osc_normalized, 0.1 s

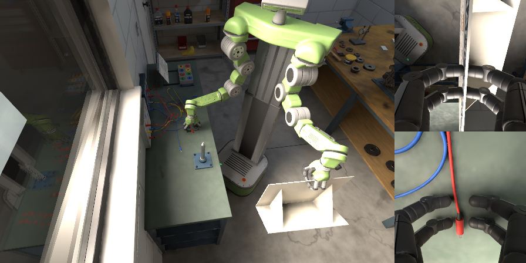R 314 -321 -2, 0 0 -100, -80 60 0, 23, tips 19 -19 131, 18 19 130, -18 20 131, -18 -19 131. L 365 493 280, 0 1 -100, 70 72 1, 0, tips 18 13 129, 18 -2 128, -18 -2 129, -18 13 129. Base. Camera 1071 376 1250, -48 -41 -78, -64 77 -1

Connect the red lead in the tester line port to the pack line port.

[0.000, 0.001, -0.003, 0.000, 0.000, 0.000, 0.64, 0.000, 0.000, 0.000, 0.000, 0.000, 0.000, 0.000, 0.000, 0.000, 0.000, 0.000, 0.000, 0.000, 0.000, 0.000, 0.000, 0.000, 0.000, 1.00, 0.000, 0.000, 0.000, 0.000, 0.000, 0.000, 0.000, 0.000, 0.000, 0.000, 0.000, 0.000, 0.000, 0.000, 0.000]
